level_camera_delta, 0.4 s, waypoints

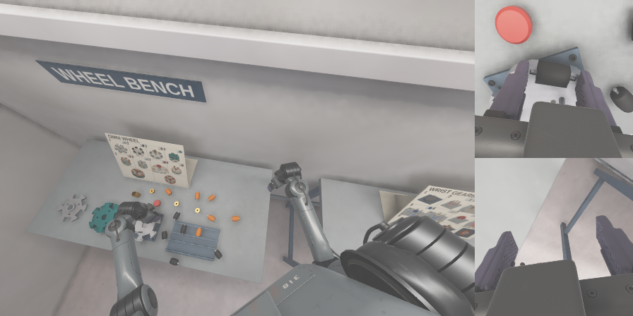R 217 827 225, 0 100 0, 88 0 47, 94. L -451 903 79, 0 100 0, 76 0 -65, 57. Base. Camera 1809, 0 91 42, 100 0 0

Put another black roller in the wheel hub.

R500499500 L501483500500500500500 B500500500
